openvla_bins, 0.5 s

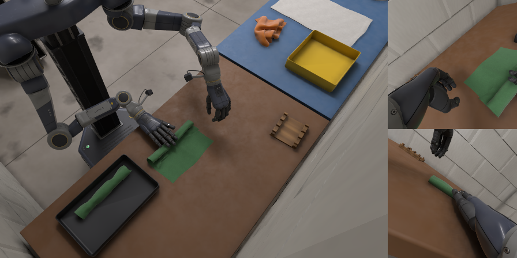R -132 38 1243, 40 70 59, 63 26 -73, 30, tips 56 104 75, 27 144 96, 4 153 102, -18 146 95, -40 123 84. L 75 -56 1144, -13 60 79, -54 -71 45, 24, tips 15 -27 124, 21 -66 125, 4 -66 125, -12 -67 122, -27 -69 110. Base. Camera 1910, 0 -51 -86

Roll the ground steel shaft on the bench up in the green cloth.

156 151 116 128 128 128 76 128 128 128 128 128 128 129 128 128 128 128 128 128 129 127 128 128 128 128 128 128 64 128 128 128 128 128 128 128 128 128 128 128 128 128 128 128 128 128 128
